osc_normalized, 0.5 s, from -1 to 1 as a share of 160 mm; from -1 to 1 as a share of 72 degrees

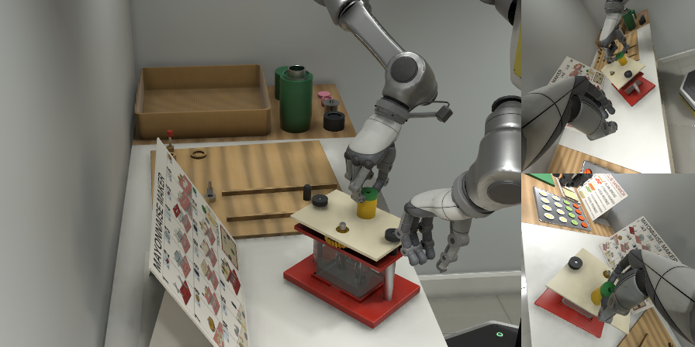R 597 82 190, 3 -3 -100, 93 37 2, 17, tips 16 28 122, 17 74 123, 7 48 68, -11 47 60. L 654 359 248, 0 0 -100, -22 98 0, 14, tips 16 -35 134, 25 -66 135, 6 -66 135, -11 -66 131. Base. Camera 1283 1121 925, -36 -80 -49, -91 41 0

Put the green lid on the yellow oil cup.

[0.001, -0.001, -0.007, 0.000, 0.000, 0.000, 0.60, 0.004, -0.100, 0.023, -0.011, 0.088, 0.029, 0.000, 0.000, 0.000, 0.000, 0.000, 0.000, 0.000, 0.000, 0.000, 0.000, 0.000, 0.000, 0.73, 0.000, 0.000, 0.000, 0.000, 0.000, 0.000, 0.000, 0.000, 0.000, 0.000, 0.000, 0.000, 0.000, 0.000, 0.000]
